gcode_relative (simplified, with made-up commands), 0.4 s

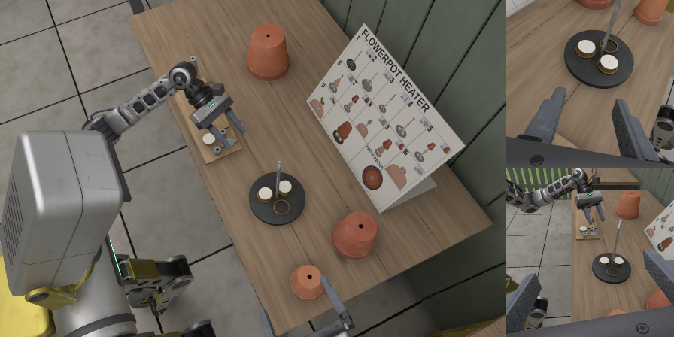R 382 -213 344, 8 93 -35, 97 1 25, 110. L 453 258 126, 32 -72 -61, -92 -40 0, 50. Base. Camera 290 -289 1079, 16 41 -90, 91 -42 -3

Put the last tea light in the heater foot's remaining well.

T2 G91 G1 X-37.6 Y45.8 Z4.3 A0.1 B-0.2 C15.8 S49.6
